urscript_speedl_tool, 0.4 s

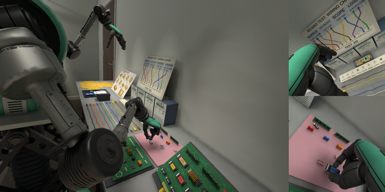R 67 414 590, 1 100 -1, 91 -1 40, 4, tips 15 33 125, 16 59 125, 6 43 73, -10 40 64, -21 39 58. L -190 -20 931, 0 100 0, -82 -1 -57, 96, tips 15 12 123, 21 -106 124, 4 -106 125, -13 -107 122, -28 -104 102. Base. Camera 478, 3 31 95, 100 -9 0

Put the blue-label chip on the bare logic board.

speedl(in_tool([-0.069, -0.207, -0.004, 0.00, -0.02, -0.06]), a=5) # right
rq_move(252) # right
set_thumb([0.000, 0.000, 0.000]) # right
set_index([0.000, 0.000, 0.000]) # right
set_middle([0.000, 0.000, 0.000]) # right
set_ring([0.000, 0.000, 0.000]) # right
set_little([0.000, 0.000, 0.000]) # right
speedl(in_tool([0.000, 0.000, 0.000, 0.00, 0.00, 0.00]), a=5) # left
rq_move(0) # left
set_thumb([0.000, 0.000, 0.000]) # left
set_index([0.000, 0.000, 0.000]) # left
set_middle([0.000, 0.000, 0.000]) # left
set_ring([0.000, 0.000, 0.000]) # left
set_little([0.000, 0.000, 0.000]) # left
set_base([0.000, 0.000, 0.000])
